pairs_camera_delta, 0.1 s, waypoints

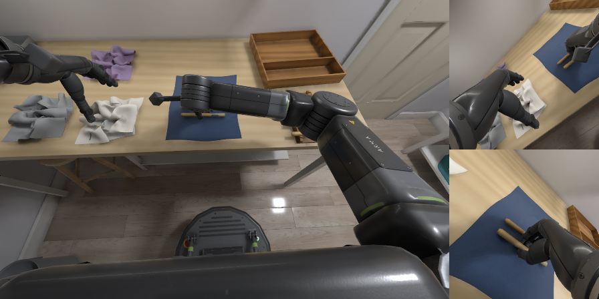R -88 -130 572, -1 44 90, -8 -90 44, 11, tips 15 33 124, 21 59 126, 4 58 125, -12 58 122, -28 55 109. L -309 -127 394, -1 44 90, -12 89 -44, 96, tips 15 12 123, 21 -106 124, 4 -106 125, -13 -107 122, -28 -104 102. Base. Head -3 54. Camera 474, 1 -44 -90

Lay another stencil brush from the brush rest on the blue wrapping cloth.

R: position x=+0 y=+0 z=-1 grip=+4 thumb thumb_x=+0 thumb_y=-1 thumb_z=+0 index index_x=+0 index_y=+1 index_z=+0 middle middle_x=+0 middle_y=+2 middle_z=+0 ring ring_x=+0 ring_y=+3 ring_z=+0 little little_x=+0 little_y=+3 little_z=+0 | L: position x=+1 y=+0 z=+0 rotation rx=-0.1 ry=-0.3 rz=-0.3 | base forward=-1 left=-1 turn_left=+0.0
